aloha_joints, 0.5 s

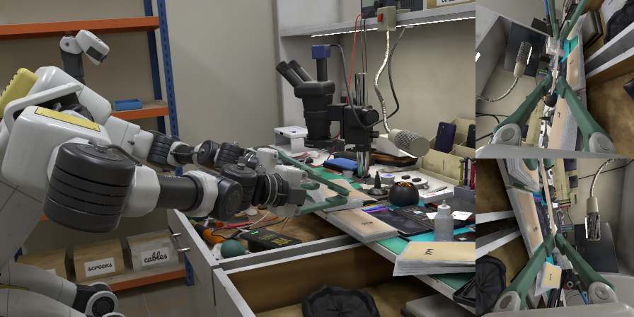R joints 143 97 -126 132 11 -36 -8, 642 -503 88, 97 -3 -25, 25 -4 97, 1. L joints 103 -9 -79 76 -3 -27 -18, 670 -359 86, 51 -85 -16, -24 4 -97, 10. Torso joints 202. Camera 31 -1348 409, 40 89 -21, 90 -42 -8
[1.802, -0.160, -1.382, 1.331, -0.057, -0.467, -0.316, 0.08, 2.497, 1.698, -2.198, 2.298, 0.192, -0.630, -0.146, 0.01, 0.202]

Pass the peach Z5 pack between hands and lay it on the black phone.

[1.802, -0.160, -1.382, 1.331, -0.056, -0.467, -0.316, 0.32, 2.497, 1.698, -2.198, 2.298, 0.192, -0.629, -0.145, 0.00, 0.202]
